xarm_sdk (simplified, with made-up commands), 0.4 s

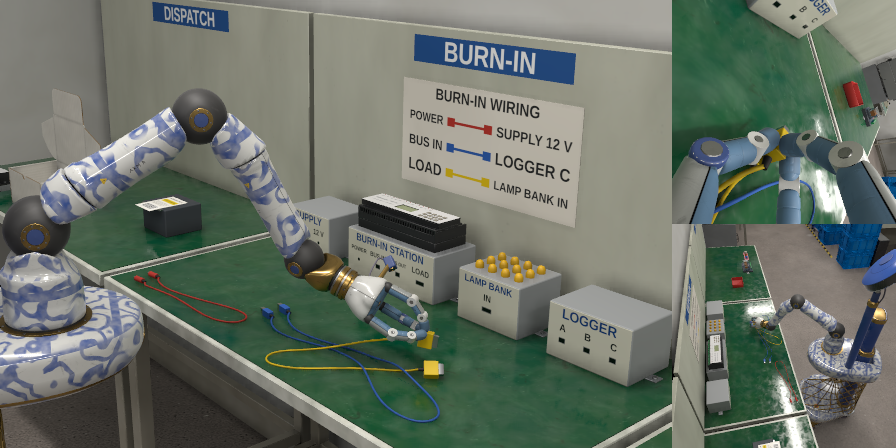R 707 -173 880, 73 -54 -42, -35 -82 45, 4, tips 0 -13 146, 4 2 143, -7 10 146. Base. Camera 128 -1620 1572, 26 92 -30, 96 -28 0
arm.set_servo_cartesian([706.7, -172.6, 880.0, 133.0, -52.2, 16.9])
arm.set_gripper_position(22)
arm.move_thumb(0.0, -12.7, 146.3)
arm.move_index(3.9, 1.9, 143.1)
arm.move_middle(-7.4, 10.1, 145.8)
base.move(0.0, 0.0, 0.0)

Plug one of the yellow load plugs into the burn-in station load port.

arm.set_servo_cartesian([709.7, -168.5, 881.9, 132.9, -52.1, 17.0])
arm.set_gripper_position(74)
arm.move_thumb(0.0, 8.1, 134.3)
arm.move_index(-14.2, -8.1, 128.2)
arm.move_middle(14.6, -8.4, 127.8)
base.move(-0.2, 0.2, 0.0)
